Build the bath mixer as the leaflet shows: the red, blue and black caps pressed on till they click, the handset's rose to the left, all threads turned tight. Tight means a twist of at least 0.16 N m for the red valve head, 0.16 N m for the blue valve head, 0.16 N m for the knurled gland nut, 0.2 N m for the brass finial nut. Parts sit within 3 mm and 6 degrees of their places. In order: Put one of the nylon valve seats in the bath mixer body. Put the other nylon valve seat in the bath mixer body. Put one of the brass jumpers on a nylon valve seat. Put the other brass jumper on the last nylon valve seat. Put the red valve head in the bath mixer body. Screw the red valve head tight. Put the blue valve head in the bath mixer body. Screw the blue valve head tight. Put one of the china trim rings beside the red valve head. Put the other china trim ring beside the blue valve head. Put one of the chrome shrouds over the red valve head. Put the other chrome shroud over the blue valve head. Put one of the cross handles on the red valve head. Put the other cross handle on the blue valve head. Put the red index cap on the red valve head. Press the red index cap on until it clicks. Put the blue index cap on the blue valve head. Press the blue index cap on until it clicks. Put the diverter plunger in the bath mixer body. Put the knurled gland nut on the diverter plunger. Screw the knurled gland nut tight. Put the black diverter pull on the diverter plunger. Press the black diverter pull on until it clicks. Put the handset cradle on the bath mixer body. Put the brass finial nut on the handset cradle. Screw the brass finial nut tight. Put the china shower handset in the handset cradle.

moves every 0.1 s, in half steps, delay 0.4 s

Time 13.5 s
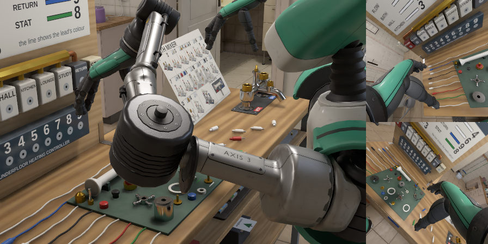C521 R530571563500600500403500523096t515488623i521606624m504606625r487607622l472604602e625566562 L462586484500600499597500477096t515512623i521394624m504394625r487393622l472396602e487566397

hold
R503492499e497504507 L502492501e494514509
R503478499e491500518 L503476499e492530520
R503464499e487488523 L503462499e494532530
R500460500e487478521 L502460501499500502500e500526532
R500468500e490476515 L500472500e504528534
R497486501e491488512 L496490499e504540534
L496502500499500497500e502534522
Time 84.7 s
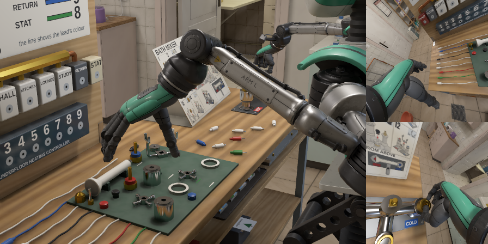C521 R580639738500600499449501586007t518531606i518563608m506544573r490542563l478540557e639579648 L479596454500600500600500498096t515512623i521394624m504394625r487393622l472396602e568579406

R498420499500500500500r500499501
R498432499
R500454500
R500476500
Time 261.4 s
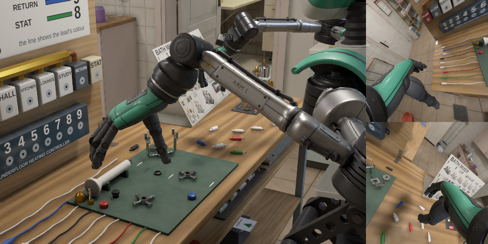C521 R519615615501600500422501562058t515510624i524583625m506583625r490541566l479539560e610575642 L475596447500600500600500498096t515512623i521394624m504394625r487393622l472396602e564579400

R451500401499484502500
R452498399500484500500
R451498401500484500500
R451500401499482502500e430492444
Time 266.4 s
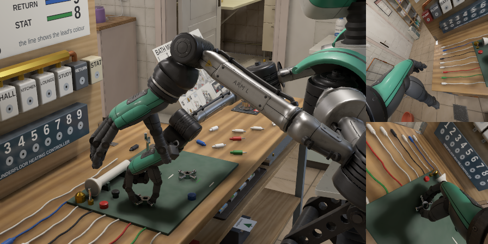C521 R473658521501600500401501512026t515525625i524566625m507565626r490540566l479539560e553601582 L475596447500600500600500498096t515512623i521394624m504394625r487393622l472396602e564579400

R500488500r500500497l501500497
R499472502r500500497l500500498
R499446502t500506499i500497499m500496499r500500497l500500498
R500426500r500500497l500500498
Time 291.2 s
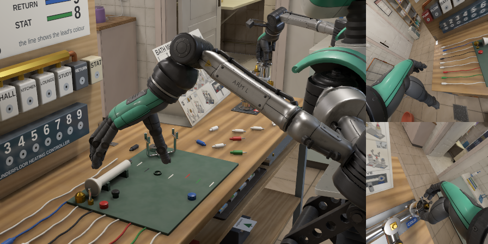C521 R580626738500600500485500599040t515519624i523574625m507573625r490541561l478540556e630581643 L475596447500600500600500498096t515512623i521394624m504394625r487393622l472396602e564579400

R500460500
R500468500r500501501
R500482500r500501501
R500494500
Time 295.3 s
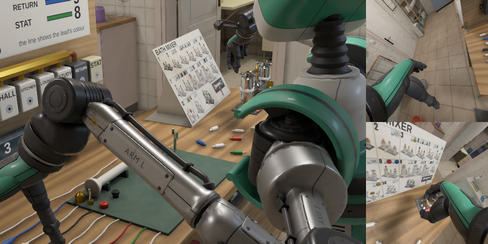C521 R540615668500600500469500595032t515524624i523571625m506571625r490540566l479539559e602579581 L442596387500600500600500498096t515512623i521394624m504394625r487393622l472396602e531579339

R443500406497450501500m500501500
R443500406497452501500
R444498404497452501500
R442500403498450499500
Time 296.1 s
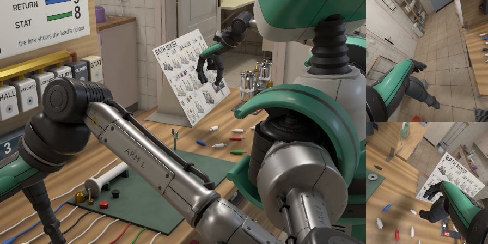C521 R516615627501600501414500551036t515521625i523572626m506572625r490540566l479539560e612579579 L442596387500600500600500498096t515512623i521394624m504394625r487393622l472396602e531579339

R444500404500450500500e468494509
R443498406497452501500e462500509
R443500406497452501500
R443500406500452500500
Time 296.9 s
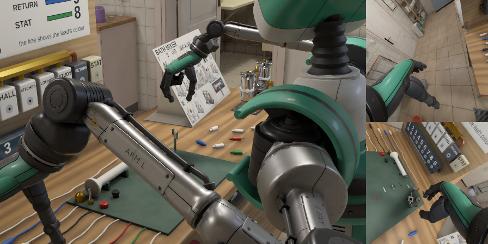C521 R493615588500600501401501485036t515521625i523572626m506572625r490540566l479539560e597580582 L442596387500600500600500498096t515512623i521394624m504394625r487393622l472396602e531579339

R443500406500454500500e418500491
R444498404500454500500e413502485
R444500404500452500500e410506477
R444500404500452500500e407504469
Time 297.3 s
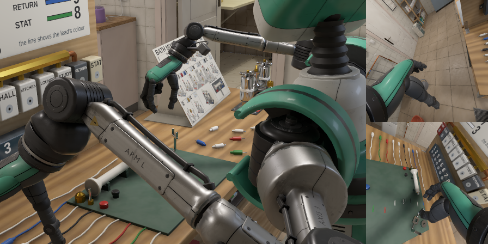C521 R480615568500600500413500451036t515521625i523572626m506572625r490540566l479539560e582582582 L442596387500600500600500498096t515512623i521394624m504394625r487393622l472396602e531579339

R445500405497452501500e403500461
R445502407499452502500
R445504407500454500500
R449518413500458500500
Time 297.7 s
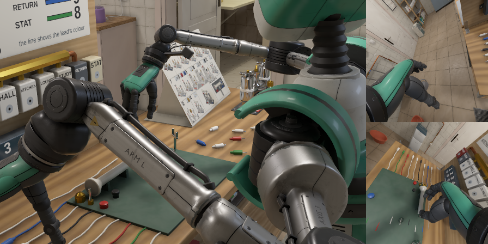C521 R468615547500600501436501424036t515521625i523572626m506572625r490540566l479539560e562582577 L442596387500600500600500498096t515512623i521394624m504394625r487393622l472396602e531579339

R454534421500460500500
R463554436500468500500
R474570453499478502500
R485578473499486502500e480528470
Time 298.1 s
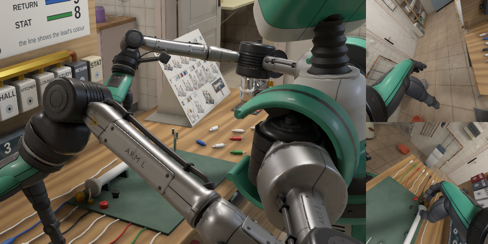C521 R456617527500600500466500406036t515521625i523572626m506572625r490540566l479539560e541583565 L442596387500600500600500498096t515512623i521394624m504394625r487393622l472396602e531579339

R493578486499492502500e490526481
R496566494
R500548500
R500526500502500501500
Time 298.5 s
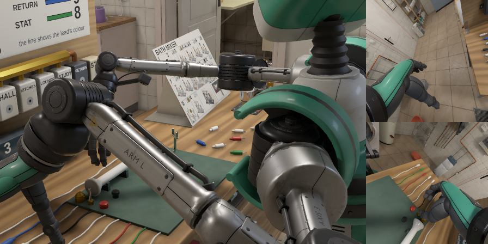C521 R450631516501600500484500401036t515521625i523572626m506572625r490540566l479539560e531588554 L442596387500600500600500498096t515512623i521394624m504394625r487393622l472396602e531579339

hold
hold
R502498501
hold
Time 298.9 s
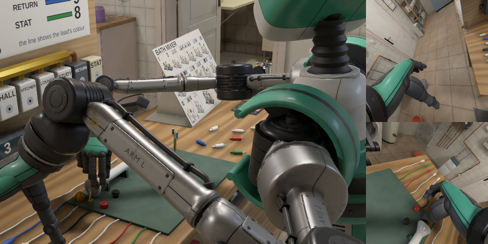C521 R449642516500600500485500401036t515521625i523572626m506572625r490540566l479539560e531593552 L442596387500600500600500498096t515512623i521394624m504394625r487393622l472396602e531579339

hold
hold
R498512499
R496526499498502499500
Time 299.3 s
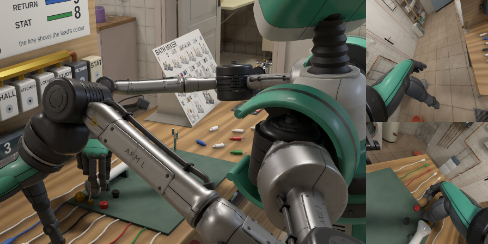C521 R449642516500600500485500401036t515521625i523572626m506572625r490540566l479539560e531593552 L442596387500600500600500498096t515512623i521394624m504394625r487393622l472396602e531579339

R496538499
R497542501
R499544502
R500542500
R501532498
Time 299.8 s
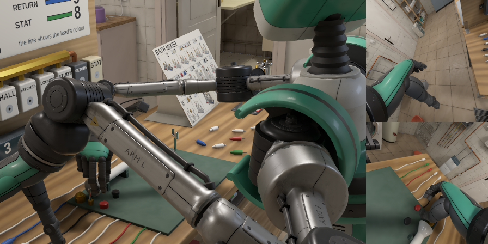C521 R449646516500600499484500401036t515521625i523572626m506572625r490540566l479539560e530595551 L442596387500600500600500498096t515512623i521394624m504394625r487393622l472396602e531579339

R501522498
R500512500
hold
hold
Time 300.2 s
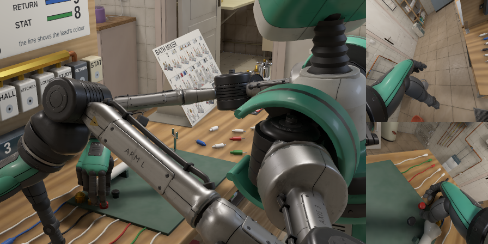C521 R449656516501600499484500401036t515521625i523572626m506572625r490540566l479539560e530599548 L442596387500600500600500498096t515512623i521394624m504394625r487393622l472396602e531579339

hold
Rt500506500i500493500m500494500
Rt500512500i500488500m500488500
Rt500505499i500497499m500498499r500500499
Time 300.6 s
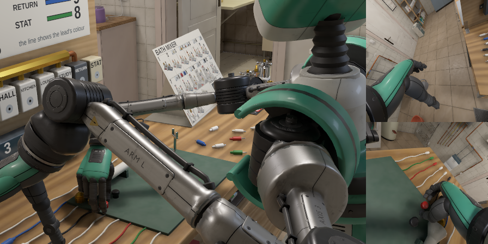C521 R448657516500600500484500401035t515521625i523572626m506572625r490540566l479539560e530600548 L442596387500600500600500498096t515512623i521394624m504394625r487393622l472396602e531579339

Rt500509498i500495498m500496498r500500497l500500498
Rt501512497i499494498m500495498
Rr500500497l501500497
Rm500495499r500500497
Rr500500497l501501498
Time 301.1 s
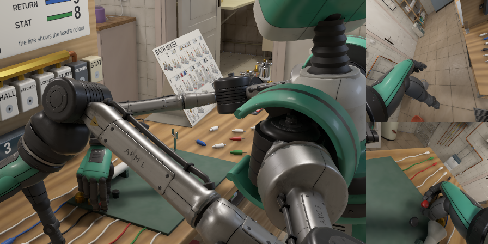C521 R448657516500600500484500401017t515532624i524563625m506564624r490540565l478539559e530600548 L442596387500600500600500498096t515512623i521394624m504394625r487393622l472396602e531579339

R499492502r500500497l501500498
R499482502r500500497l500500498
R500464500
R500444500r500501497l500500498e502472516
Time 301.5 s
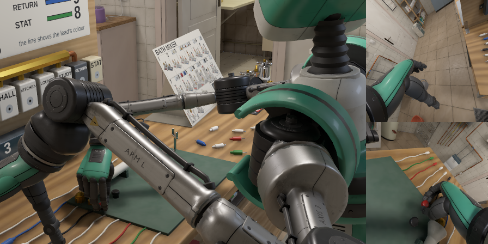C521 R448657516500600500484500401015t515533624i523562625m506563625r490540561l479540556e530600548 L442596387500600500600500498096t515512623i521394624m504394625r487393622l472396602e531579339

R500426500e500462517
R500418500
R500412500r499501499l500501499
R500412500
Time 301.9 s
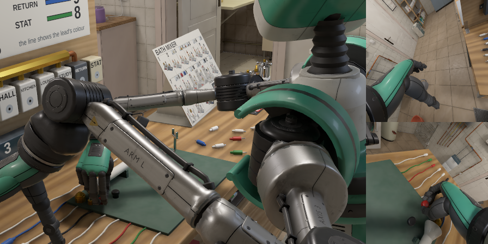C521 R448648516500600500484500401015t515533624i523562625m506563625r490541558l479540553e530596550 L442596387500600500600500498096t515512623i521394624m504394625r487393622l472396602e531579339

R500414500
R500416500t500509497i500496499r500502499l500501499
R500428500e496462499
R500448500
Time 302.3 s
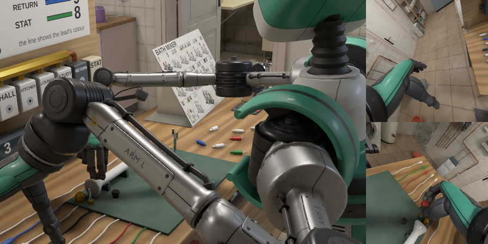C521 R448632516500600500484500401015t515533624i523562625m506563625r490541557l478541552e530588552 L442596387500600500600500498096t515512623i521394624m504394625r487393622l472396602e531579339

R500470500
R500486500
hold
hold
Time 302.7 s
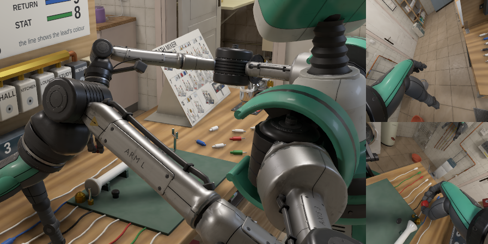C521 R448616516500600500484500401015t515533624i524562625m506564625r490543556l478542551e529581552 L442596387500600500600500498096t515512623i521394624m504394625r487393622l472396602e531579339

hold
B500498500
B500490500
B501478500
B501466500
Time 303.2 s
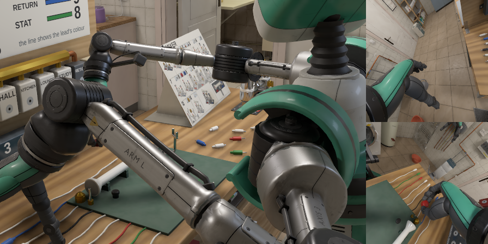C521 R448615516500600499484499401015t515533624i524562625m506564625r490543556l478542551e529580552 L442596387500600500600500498096t515512623i521394624m504394625r487393622l472396602e531579339

B501457500
B501449500
B502443500
B502439500
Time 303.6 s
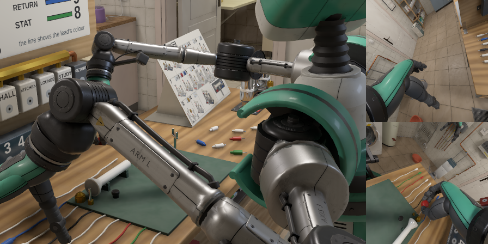C521 R453615525500600500484500401015t515533624i524562625m506564625r490543556l478542551e533580559 L446596396500600500600500498096t515512623i521394624m504394625r487393622l472396602e535579347

B501438499
B501439499
B502442500
B502447500
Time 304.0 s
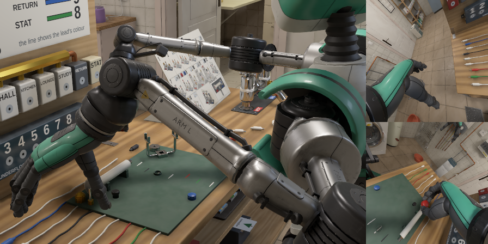C521 R465615548500600500484500401015t515533624i524562625m506564625r490543556l478542551e544580581 L458596418500600500600500498096t515512623i521394624m504394625r487393622l472396602e546579368

B501454500
Rt501508498m500494498 B501463500
B501474500
B500486500
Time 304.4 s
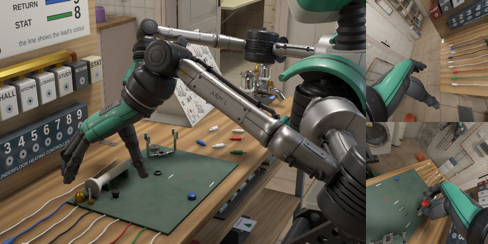C521 R476615568500600499484499401015t515533624i524562625m506564625r490543556l478542551e556580603 L469595438500600500600500498096t515512623i521394624m504394625r487393622l472396602e557579391

hold
hold
hold
hold
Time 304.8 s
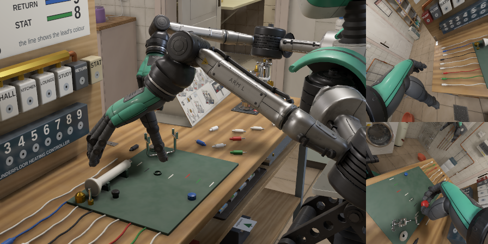C521 R481615578500600499484499401015t516532624i524561625m507563625r490543556l478542551e561580613 L475595449499600499600501498096t515512623i521394624m504394625r487393622l472396602e563579401

hold
hold
hold
hold
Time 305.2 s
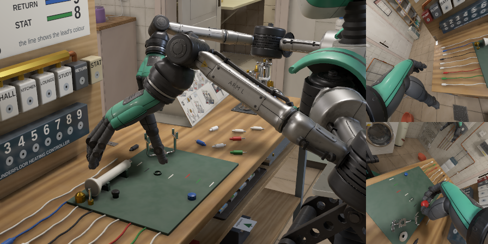C521 R481615577500600500484500401015t516532624i524561625m507563625r490543556l478542551e561580613 L474596448500600500600500498096t515512623i521394624m504394625r487393622l472396602e563579401

hold
hold
R512500518500504500500
R526500538500510500500
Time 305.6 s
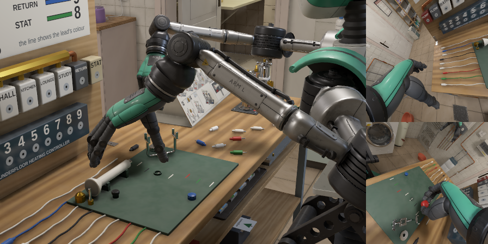C521 R481615577500600499484500401015t516532624i524561625m507563625r490543556l478542551e561580613 L474596448500600500600500498096t515512623i521394624m504394625r487393622l472396602e563579401

R541498564500518500500
R554498582500522500500
R560500593500524500500e581504571
R562500594498524499500
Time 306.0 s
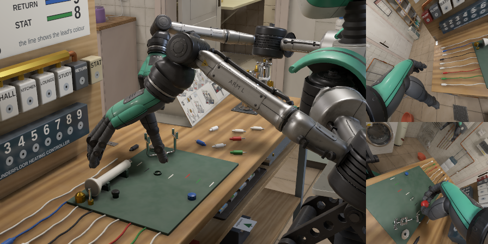C521 R484615583500600500479500402015t516532624i524561625m507563625r490543556l478542551e565581618 L474596448500600500600500498096t515512623i521394624m504394625r487393622l472396602e563579401

R562500594498526499500
R562500594500526500500
R562500594501524498500
R562498594501524498500e579494529
